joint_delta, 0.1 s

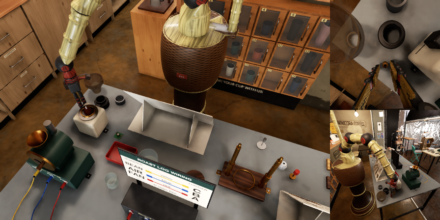R joints 47 56 24 68 0 34 0, 494 -491 49, -1 1 -100, 73 69 0, 34. Torso joints 415. Camera 1122 297 1062, -57 -25 -78, -38 92 -2

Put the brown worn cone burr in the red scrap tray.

R500448496530500528495515
